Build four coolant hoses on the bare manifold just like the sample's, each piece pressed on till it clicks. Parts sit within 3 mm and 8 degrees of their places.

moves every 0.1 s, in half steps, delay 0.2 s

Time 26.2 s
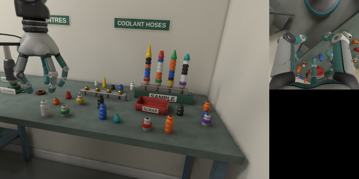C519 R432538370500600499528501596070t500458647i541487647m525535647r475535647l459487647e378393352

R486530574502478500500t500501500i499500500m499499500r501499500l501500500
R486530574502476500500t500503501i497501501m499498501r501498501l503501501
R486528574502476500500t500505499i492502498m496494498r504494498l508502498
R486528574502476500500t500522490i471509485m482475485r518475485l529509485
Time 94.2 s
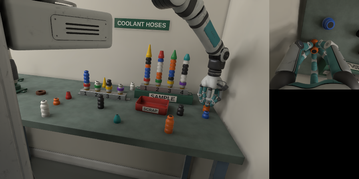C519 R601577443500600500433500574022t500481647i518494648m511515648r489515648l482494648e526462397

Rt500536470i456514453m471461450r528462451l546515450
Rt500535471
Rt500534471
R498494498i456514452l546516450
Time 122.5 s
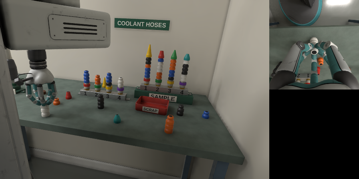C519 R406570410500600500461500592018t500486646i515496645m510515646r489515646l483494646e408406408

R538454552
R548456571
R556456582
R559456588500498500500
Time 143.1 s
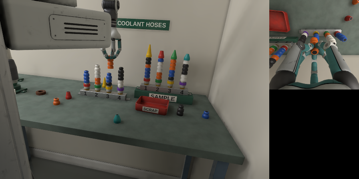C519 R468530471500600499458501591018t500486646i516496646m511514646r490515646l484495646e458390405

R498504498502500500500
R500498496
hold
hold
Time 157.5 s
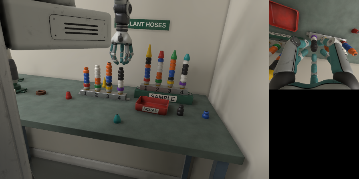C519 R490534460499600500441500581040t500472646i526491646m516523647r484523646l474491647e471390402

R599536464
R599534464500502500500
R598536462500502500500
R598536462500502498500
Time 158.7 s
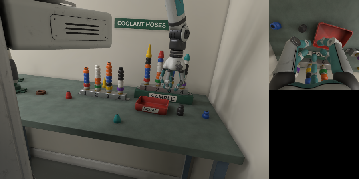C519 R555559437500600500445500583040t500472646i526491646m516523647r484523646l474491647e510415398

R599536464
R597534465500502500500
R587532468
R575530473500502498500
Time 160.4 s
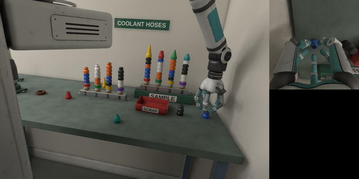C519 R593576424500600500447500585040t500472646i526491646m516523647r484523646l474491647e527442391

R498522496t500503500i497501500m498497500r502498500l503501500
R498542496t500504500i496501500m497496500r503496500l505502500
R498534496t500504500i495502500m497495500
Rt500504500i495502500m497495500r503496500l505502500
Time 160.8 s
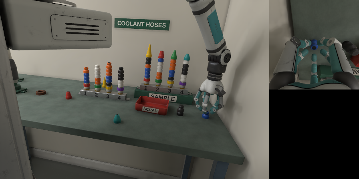C519 R593581424500600500447500585036t500474646i525492647m515521647r485521647l476492647e528446391

Rt500504500i495502500m497495500r503496500l505502500
Rt500504501i495501500m496495500r503496500l505501500
Rt500504501i495501500m496495500r503496500l505502500
R500498500t500505500i495502500m498497499r503496500l503501500
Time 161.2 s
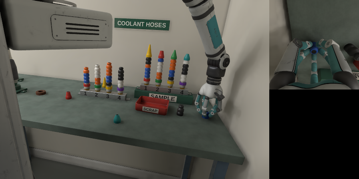C519 R593582424500600500448500585025t500479646i519494647m512516647r488517647l481494647e528447391

Rt500506500i499500500m499500499r500499500l501500500
Rt500508496i488504494m491489493r507490494l513504493
Rt500522485i470510477m479472476r519474477l532510476
Rt500533472i457514457m472461455r527463457l544515456
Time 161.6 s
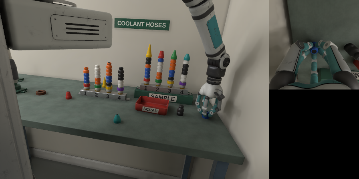C519 R593582424500600500448500585021t500482648i517495647m511515647r489515647l482494647e528447391

Rt500535470i456514452m471460450r528462452l546516451
Rt500534471l546515450
R498494498i456514453
R494476501i457514454l546514451
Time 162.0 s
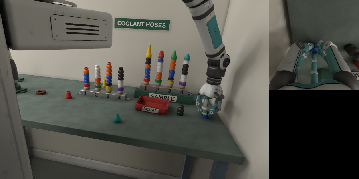C519 R593582424500600500447500585017t500484646i515495646m510513647r490515646l483495647e528447391

R486458504
R465452510
R442454519t500533472m471461450l547514450
R423454527
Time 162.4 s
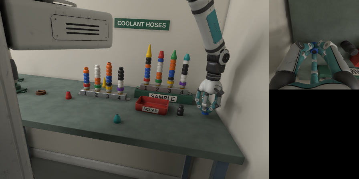C519 R589575425500600500447500585017t500484646i515495646m510513647r490515646l483495647e526439392

R411456530
R405456531
R405458531
R407458531
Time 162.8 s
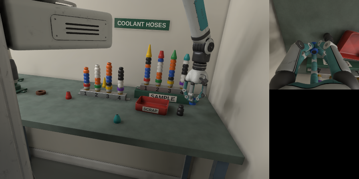C519 R571566432501600500448500585017t500484646i515495646m510513647r490514646l483495647e517423396

R407458531
R407458533
R405460531
R405460531
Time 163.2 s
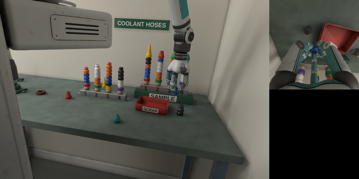C519 R550557440501600500448500585017t500484646i515495646m510513647r490514646l483495647e506411400

R407458531
R407458531
R407458531
R407458531i457515454m471462450r527461451
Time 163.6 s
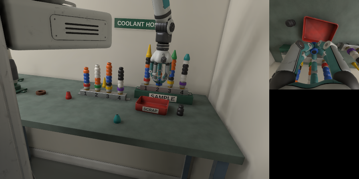C519 R530548447501600500448500585017t500484646i515495646m510513647r490514646l483495647e493401403

R407458531
R407458531
R407458531
R407460531
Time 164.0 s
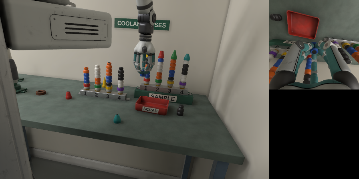C519 R509539455501600500448500585017t500484646i515495646m509513647r490514646l483495647e479394403

R409460531500498502500
R407460529
R405462531
R405466531
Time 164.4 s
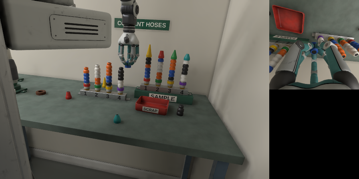C519 R488531462501600500447500585017t500484646i515495646m509513647r490514646l483495647e467388401

R405472531
R403484531
R403498531
R413514530
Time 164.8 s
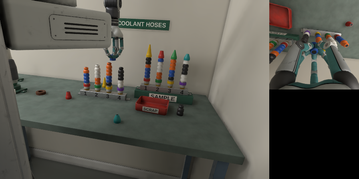C519 R467525470501600500447501585017t500484646i515495646m509513647r490514646l483495647e457387402

R426526525
R449530516i457514455l547515449
R470530505
R488518499
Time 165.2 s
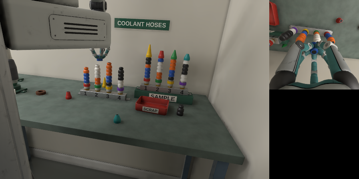C519 R451530476501600500447501585017t500484646i515495646m509513647r490514646l483495647e450391408

hold
hold
hold
hold
R502498496
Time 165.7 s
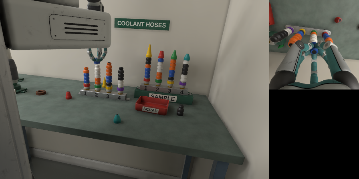C519 R449533476500600500447500585017t500484646i515495646m509513647r490514646l483495647e450393409

Rt499533473i457514456m471462451
hold
hold
R500508496
R500518496
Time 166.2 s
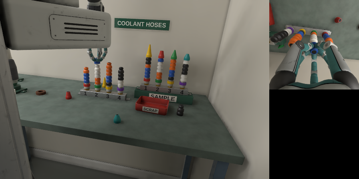C519 R450533476500600500447500585017t500484646i515495646m509513647r490514646l483495647e450392409

R500520496
R500516496
R500514496
R500514496
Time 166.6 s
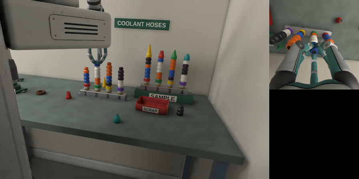C519 R450537476500600500447500585017t500484646i515495646m509513647r490514646l483495647e450395412

R500522496
R500532496
R499532494t500534471i457514454m472461451r528462453l547515451
hold
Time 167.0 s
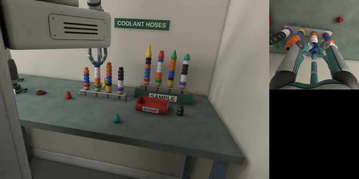C519 R450538476500600501447499585017t500484646i515495645m509513646r490514646l482494647e450395413

hold
hold
R499514494
R501498494
R500494496
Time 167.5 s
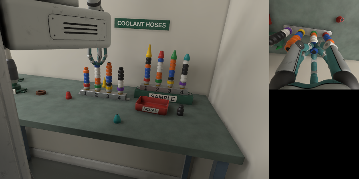C519 R450538476500600501447499585017t500484646i515495645m509513646r490514646l482494647e450395412

hold
hold
Rt500504494i485505488m489485486r510486488l518506486
R500494496t500487496i509497499m506508499r494508499l491497499
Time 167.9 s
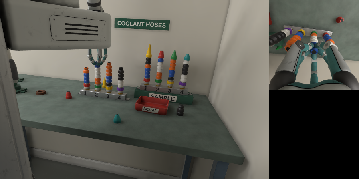C519 R450538476500600501447499585017t500484646i515495645m509513646r490514646l482494647e450395412

Rt500487496
Rt500487495i510499499m505509499r495509499l490498499
Rt500491502i512497501m507511501r493511501l488497501
Rt500497505i508498502m505507502r496506502l494498501
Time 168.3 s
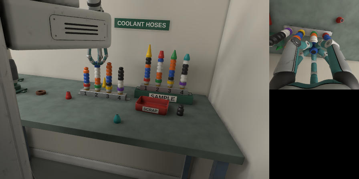C519 R449537476500600500447500585033t500473642i521493644m513518645r486519645l477492646e450395412

Rt500501505i504498502m503504502r498502502l498499501
Rt500503503i501499502
Rm500499500
Rm500499500
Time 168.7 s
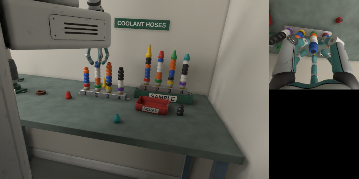C519 R450537476500600500447500585048t500468646i530491646m518526646r481526646l470490646e450395412

Ri499500500
hold
R500494496t500502500m499499500r501499500l501500500
R502476496t500501500
R507456493t500508497i489504496m493491496r507491496l511503496
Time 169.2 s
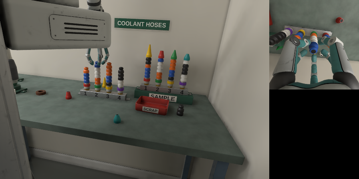C519 R450537476500600500447500585045t500470647i529490646m518525646r482525646l471490646e450395412

R530454484t500501500i499501500m500499500r500499500l501500500
R557466473t500503499i497501499m498497499r502497499l503501499
R582482462500502500500t500497501i503499502m502503502r498503502l497499502
R598494456t500498501
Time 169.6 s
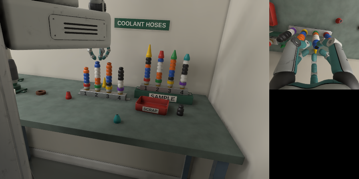C519 R456529473500600500447500585036t500474646i525492645m515521645r485521645l475492645e453389405

R602504456
R600514456500502498500
R598526456
R595534455500502500500
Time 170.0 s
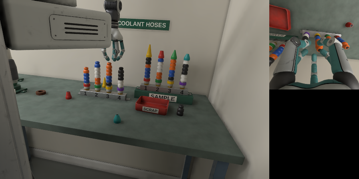C519 R478530464500600500448500585040t500472647i527491647m516523646r484522646l473491646e463387402

R593538455500502500500
R594540457500502498500
R592542459500502498500
R592542459
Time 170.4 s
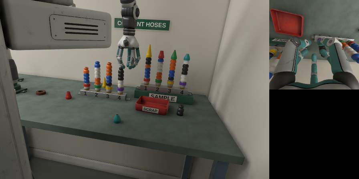C519 R498538455499600500449500586040t500472647i527491647m516523647r484522646l473491646e474391403

R594542457500502498500
R594540457
R592540457
R592542459502502498500
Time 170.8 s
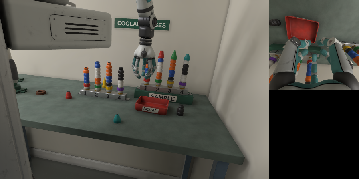C519 R519548446499600500450500587040t500472647i527491647m516523647r484522646l473491646e488398403

R594542459
R594542457500502500500
R592542457
R590540459500502498500
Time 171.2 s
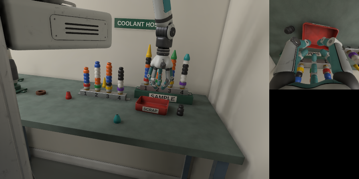C519 R539558437499600500451499587040t500472647i527491647m516523647r484522646l473491646e502407401

R582536462
R571534466500502498500
R552532476
R532530484
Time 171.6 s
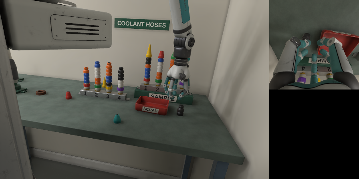C519 R558566429500600500452500588040t500472647i527491647m516523647r484522646l473491646e513418397

R513518492
hold
hold
hold
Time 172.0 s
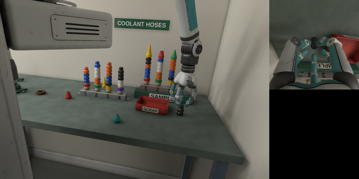C519 R562571427500600500452500588040t500472647i527491647m516523647r484522646l473491646e517422396

R500498498
hold
R500512498t500504500i497501500m498497500r502497500l503501500
R498534498t500505500i495501500m497496500r503496500l504502500
R500538498t500505500i495502500m497496500l505502500
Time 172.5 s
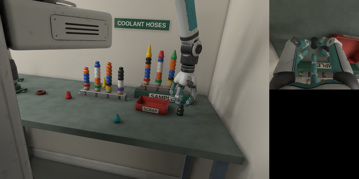C519 R562571428500600500452500588040t500472647i527491647m516523647r484522647l473491646e517423396

R500520498t500505500i495502500m497496500r503496500l505502500
Rt500505500i495502500m497496500r503496500l505501500
Rt500505500i495502500m497496500r503496500l505502500
Rt500505500i495502500m497496500r503496500l505502500
